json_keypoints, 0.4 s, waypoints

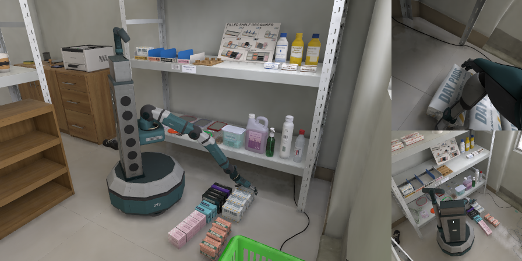R 654 -349 72, 26 18 -95, 56 -83 -1, 96, tips 15 -34 109, 21 127 110, 4 127 111. Base. Camera -311 -1660 1253, 36 84 -40, 92 -40 -1
{"arm": {"points": [622.9, -371.1, 185.7, 621.9, -301.0, 72.4, 686.6, -397.2, 71.6], "thumb": [15.3, -33.6, 108.7], "index": [21.2, 126.9, 109.8], "middle": [3.7, 127.5, 110.9]}, "base": [0.0, 0.0, 0.000]}

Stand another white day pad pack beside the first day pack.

{"arm": {"points": [622.9, -371.1, 172.5, 621.8, -301.0, 59.2, 686.6, -397.2, 58.5], "thumb": [15.4, -33.6, 109.2], "index": [21.2, 127.1, 109.8], "middle": [3.8, 127.4, 111.3]}, "base": [0.1, 0.0, 0.000]}
